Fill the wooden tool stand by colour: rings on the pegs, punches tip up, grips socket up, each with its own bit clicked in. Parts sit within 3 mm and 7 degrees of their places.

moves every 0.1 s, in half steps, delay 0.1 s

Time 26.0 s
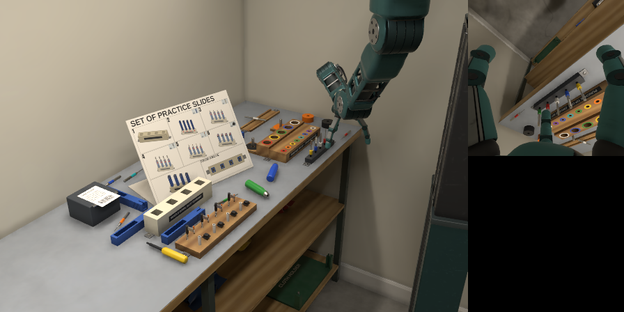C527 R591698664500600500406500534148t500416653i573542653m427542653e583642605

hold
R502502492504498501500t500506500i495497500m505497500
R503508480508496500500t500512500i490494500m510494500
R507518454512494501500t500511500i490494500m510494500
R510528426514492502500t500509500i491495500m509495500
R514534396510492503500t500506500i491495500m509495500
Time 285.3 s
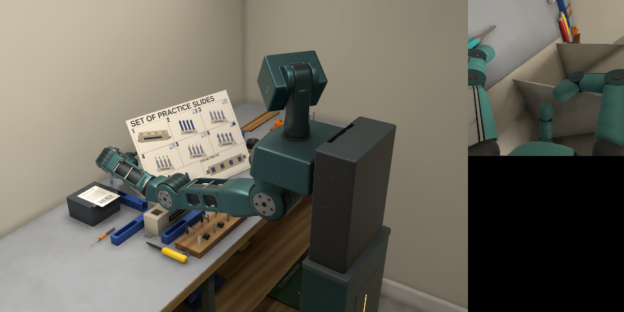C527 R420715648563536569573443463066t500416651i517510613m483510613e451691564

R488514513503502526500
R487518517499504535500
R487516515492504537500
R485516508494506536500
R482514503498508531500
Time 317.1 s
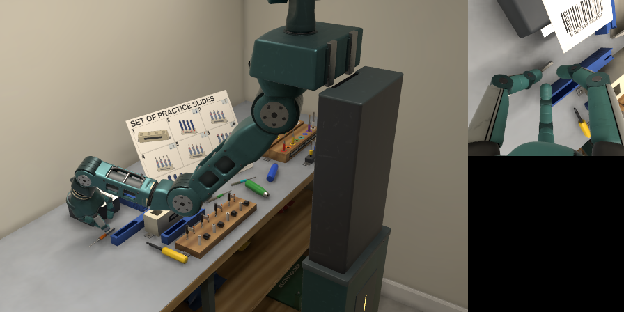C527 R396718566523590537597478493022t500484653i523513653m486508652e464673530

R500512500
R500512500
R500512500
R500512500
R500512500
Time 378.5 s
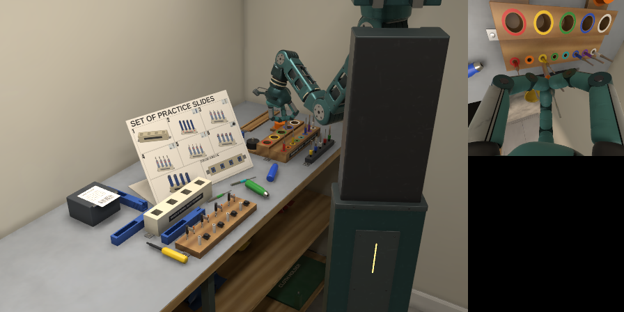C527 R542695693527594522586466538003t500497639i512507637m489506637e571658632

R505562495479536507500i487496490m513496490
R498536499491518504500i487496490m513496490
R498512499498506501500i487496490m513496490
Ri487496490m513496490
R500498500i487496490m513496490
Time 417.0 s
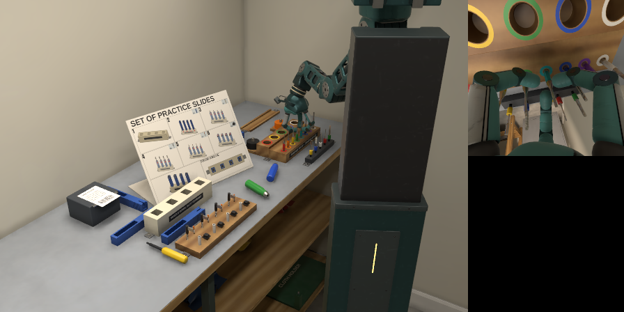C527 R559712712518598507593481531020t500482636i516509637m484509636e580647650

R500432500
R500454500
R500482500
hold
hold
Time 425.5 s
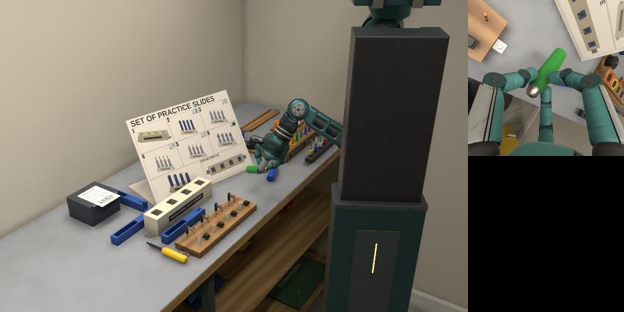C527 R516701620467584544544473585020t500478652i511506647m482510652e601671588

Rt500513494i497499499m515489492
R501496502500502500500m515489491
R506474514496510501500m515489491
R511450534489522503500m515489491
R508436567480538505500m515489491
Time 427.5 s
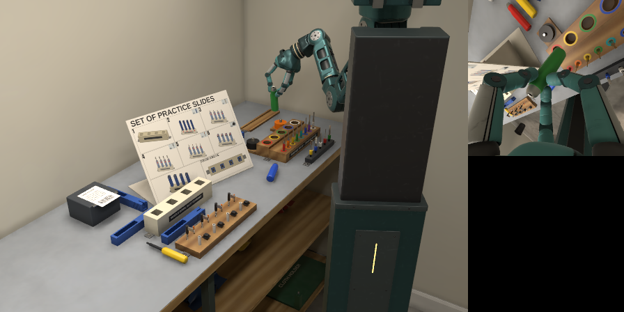C527 R535667705462592492585532458018t500478652i508505646m483510652e583651645

R545498571468536518500m514488492
R526506547478524513500m514488492
R511508522488512505500i498498499m514488492
Rm514488492
Rm514488492
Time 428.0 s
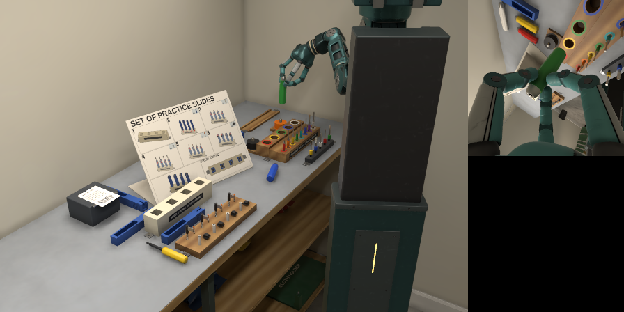C527 R545667722446582482565528430018t500478652i508505646m482510652e590642656

R499500498502500499500m514488491
Rm514488491
Ri498498498m514488491
Rm514488492
R500508500m514488492e500508500
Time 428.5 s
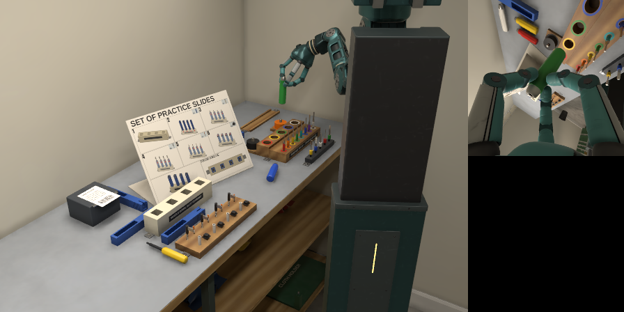C527 R545667721446583483565528430018t500478652i508505646m483510652e590642655

R500520500m514488492e500522500
R500536500i498498499m514488492e500536500
R500548500i498498499m514488492e501544498
R500554500i498498499m514488492e501546498
R500552500m514488492e501546498
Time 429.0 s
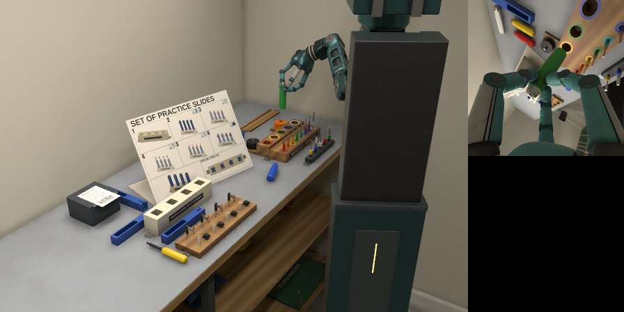C527 R545672721446583483565528430018t500478652i508505646m483510652e590649655

R500544500m514488492e500544500
R500540500m514488492e500542500
R500540500m514488492e500542500
R500540500m514488492e500542500
R500540500m514488492e500542500
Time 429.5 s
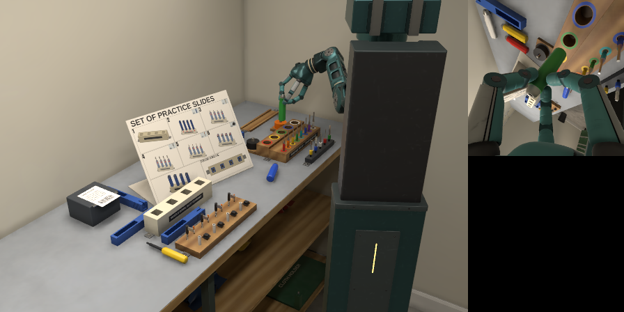C527 R545686721446583483565528430018t500478652i508505646m483510652e590660655

R500540500m514488492e500542500
R502534501m514488492e501540502
R502520499t500512495m514488492e501532502
R500506500m514488492
R500500500m514488492
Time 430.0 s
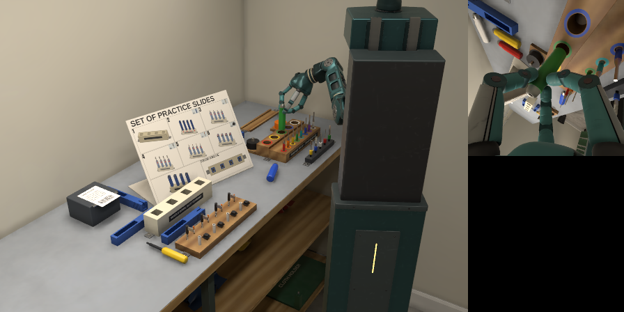C527 R545695721446583483565528430018t500478652i508505646m483510652e590670655

Ri498498499m514488492
Ri498498499m514488492
Ri498498498m514488492
R500502500i498498498m514488492
R498506501498500501500i498498498m514488492
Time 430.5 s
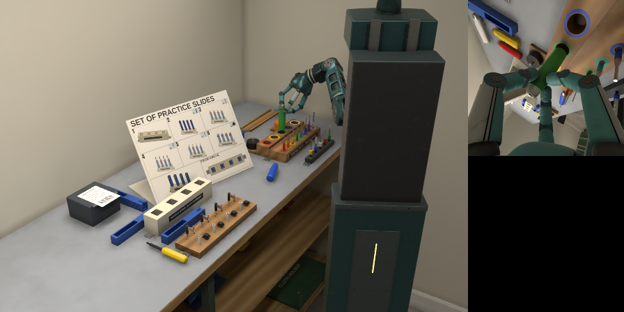C527 R545695721446583483565528430018t500478652i508505646m483510652e590670655

R498510501i498498499m514488492
R498510501498498501500i498498499m514488492
R500512500i498498499m514488492
R500512500500500500500i498498499m514488492
R502512499i498498499m514488492
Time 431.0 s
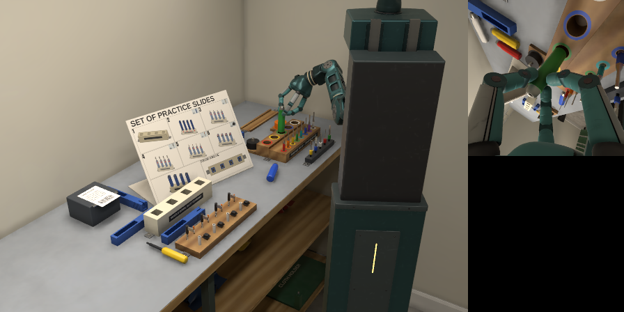C527 R544697722446582481566527430018t500478652i508505646m483510652e590670656

R501512498i498498499m513488492
R500512500i498498499m513488492
R500512500i498498499m513487492
R500512500i498498499m513487492
R500512500i498498499m513487492
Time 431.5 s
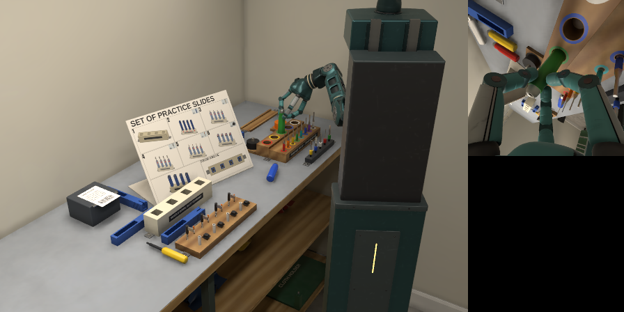C527 R544701722446582481565527430018t500478652i508505646m483510652e590671655

R500512500i498498499m513487492
R500512500i498498499m513487492
R500512500i498498499m513487492
R500512500i498498499m513487492
R500512500i498498499m513487492
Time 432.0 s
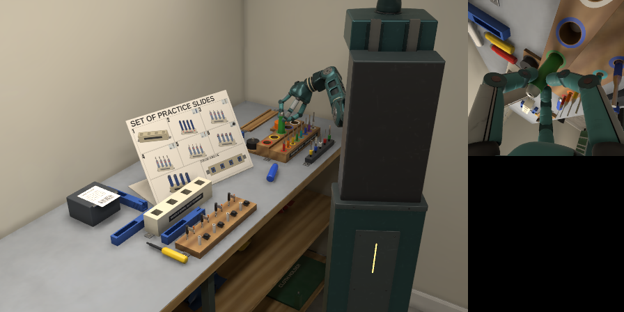C527 R544704722446582481565527429018t500478652i508505646m483510652e590671655

R500512500i498498499m513487492
R500512500i498498499m513487492
R501512498i499498499m513487492
R501510498i499498499m513487492
R500508500i499498499m513487492
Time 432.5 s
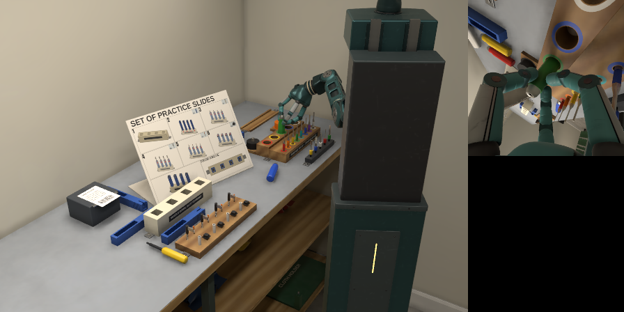C527 R544707722446582481565527429018t500478652i508505646m483510652e590672654

Ri499498499m513487492
R500500500i499498499m513487492
Ri499498499m513487492
Rt500511495i499498499m512490493
Rt500505498i500499499m505495497
Rt500499500i501500500m499500500
Rt500499500
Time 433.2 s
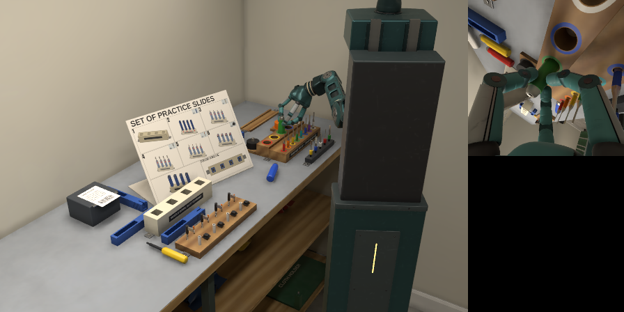C527 R544708722446582481565527429018t500477652i508505646m482510652e590672654

Rt500498500i502501501m499501500
Rt500498500i503502501m499501500
Rt500496500i504502501m497502500
hold
Rt500499500i505503502m496502500
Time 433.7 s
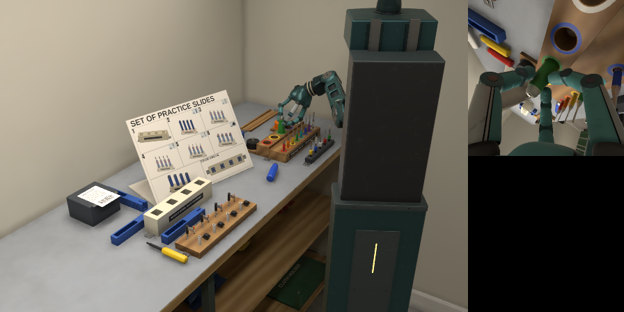C527 R544708722446582481565527429025t500474652i511506646m480512653e590672654

Ri508504504
Ri509505504
Ri507504503
Ri505503502
Rt500499500
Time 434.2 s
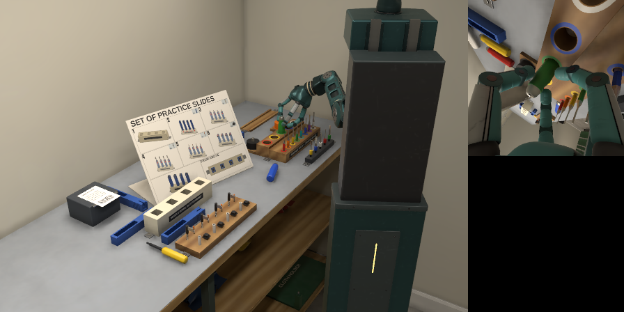C527 R544708722446582481565527429037t500472652i522513651m476514653e590672654

Ri502501501
hold
R500488500
R500472500
R500450500
R498436499
R475424508515492498500
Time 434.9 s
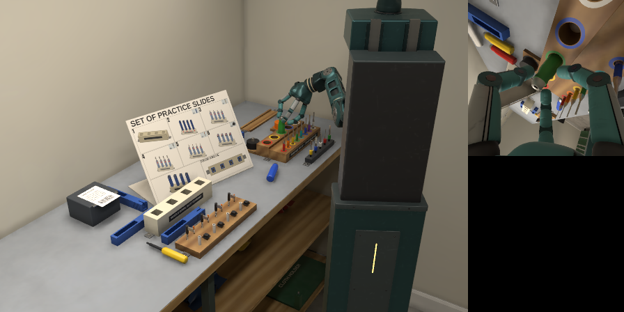C527 R544704722446582481565527429039t500472652i523514652m476514653e590671655

R443422517533482495500
R405448519543478495500
R380488514542482497500
R366522502538484496500
R369536495536488498500
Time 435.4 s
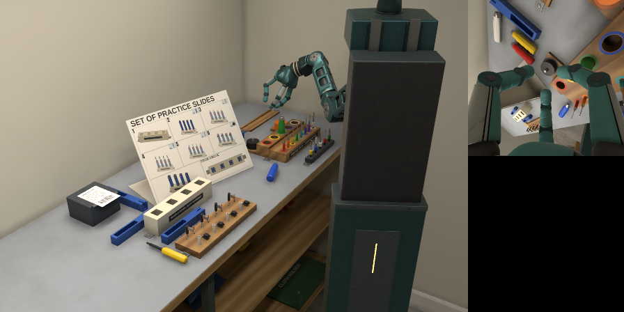C527 R531688725449586495573540445039t500472652i524514652m476514653e581668657

R373544486534490499500
R377552478534492497500
R381560471533492495500
R389568467531494494500
R411566469524498494500
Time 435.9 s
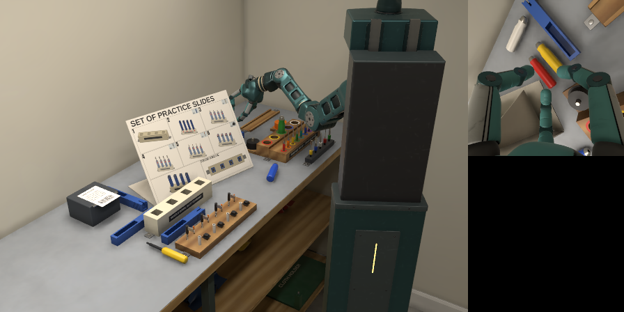C527 R495700722453586518580551469039t500472652i524514652m476514653e565672648

R441562473516500494500
R471540486509502496500
R491516493
hold
hold
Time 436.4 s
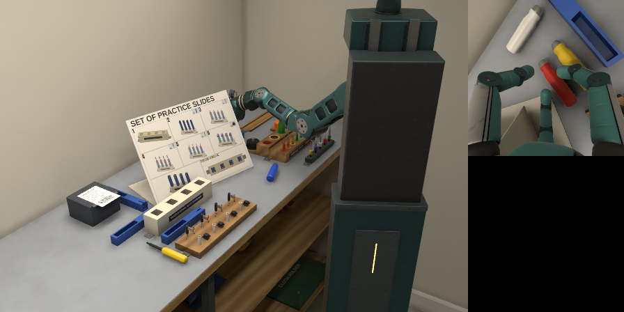C527 R481712717456585529583551476039t500472652i524514652m476514653e559674642

R500500500
R498504499
R497508497
R497510495
R498510493
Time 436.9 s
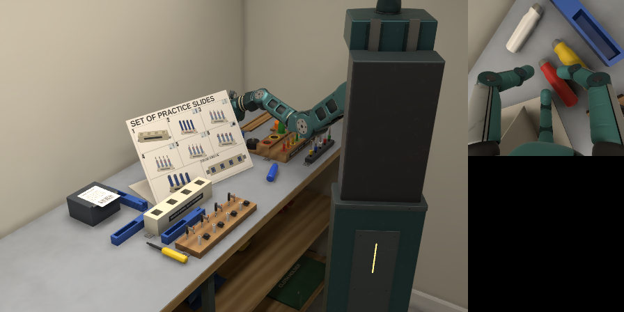C527 R481713717456585529583551476039t500472652i524514652m476514653e559674642

R497510495
R497510495
R497510495
R497510495
R497510495
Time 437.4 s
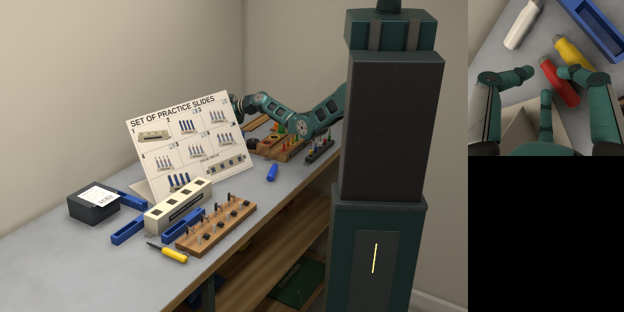C527 R480716716456585529583551476039t500472652i524514652m476514653e558675641

R497510497
R499512498
R500510500
R500512500
R500512500
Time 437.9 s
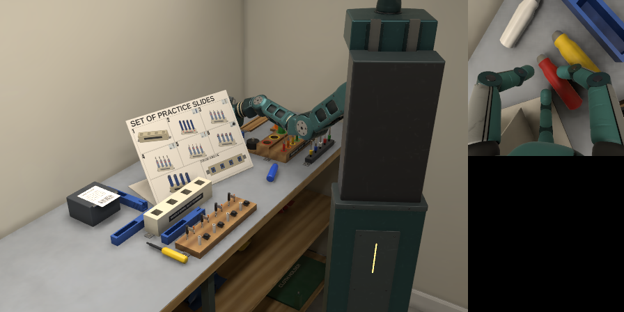C527 R480719715456585529583551476039t500472652i524514652m476514653e558675640

R500512500
R500510500
R500512500
R500512500
R502512501
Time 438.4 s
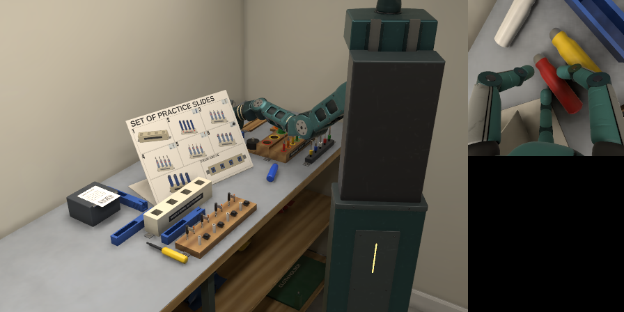C527 R480722715456585529583551476039t500472652i523514652m476514653e558674641

R502510501i501501500
hold
R500500500
Ri503502501
hold
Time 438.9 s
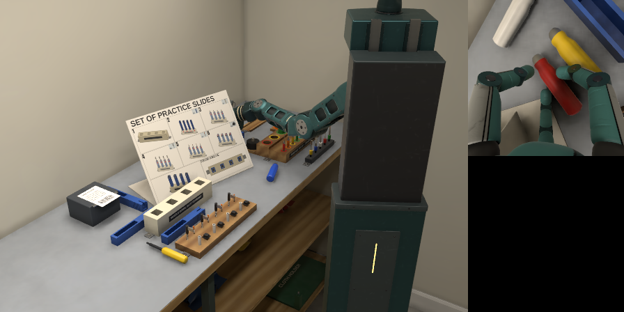C527 R480722715456585530583551476039t500472652i523513652m476514653e558674641

Ri502501501
hold
hold
R499504498
R499506496
R499508496
